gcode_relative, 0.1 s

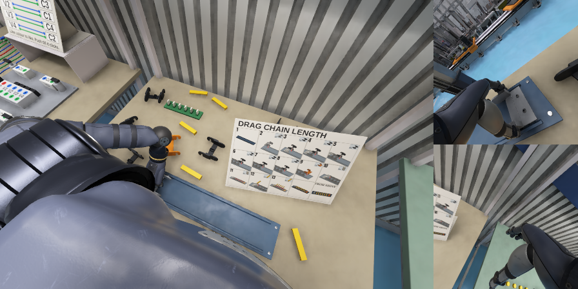R 440 -440 423, 0 0 -100, 100 0 0, 96, tips 15 -12 123, 21 106 124, 4 106 125, -13 107 122, -28 104 102. L 186 380 39, 1 1 -100, 99 16 1, 85, tips 15 2 124, 24 -98 126, 6 -98 125, -10 -43 56, -22 -42 51. Base. Camera 107 37 759, 43 28 -86, 55 -84 0

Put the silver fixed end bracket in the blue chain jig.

T2 G91 G1 X0.0 Y-0.2 Z-1.6 A0.0 B0.0 C0.0 S70.6
